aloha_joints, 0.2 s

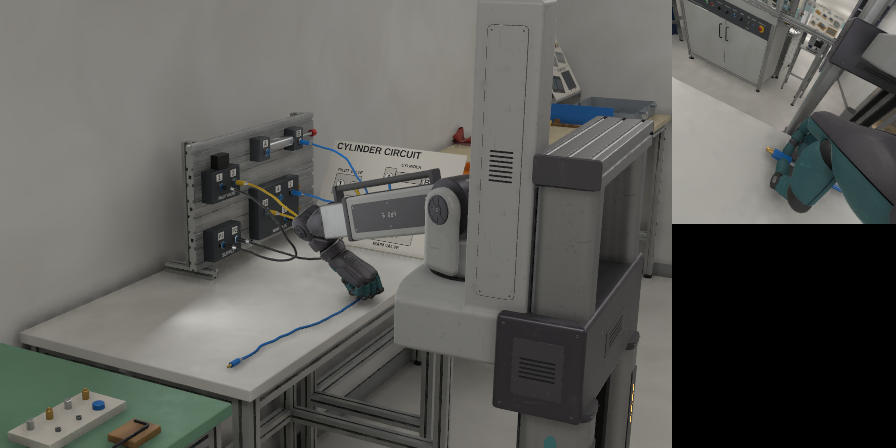R joints 27 73 84 -26 -103 163, 417 -301 -5, -2 -26 -96, -100 7 0, 0, tips 18 37 103, 19 57 103, 6 33 79, -9 29 72, -16 30 62. Torso joints 697. Base. Camera -550 1724 809, 44 -86 -27, -89 -46 0
[0.465, 1.278, 0.084, -0.452, -1.803, 2.851, 0.00, 0.018, 0.037, 0.103, 0.019, 0.057, 0.103, 0.006, 0.033, 0.079, -0.009, 0.029, 0.072, -0.016, 0.030, 0.062, 0.697, 0.000, 0.000, 0.000]

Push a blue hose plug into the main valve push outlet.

[0.466, 1.275, 0.085, -0.453, -1.801, 2.852, 0.00, 0.019, 0.051, 0.094, 0.022, 0.043, 0.093, 0.006, 0.032, 0.075, -0.009, 0.028, 0.068, -0.016, 0.030, 0.059, 0.697, 0.000, 0.000, 0.000]
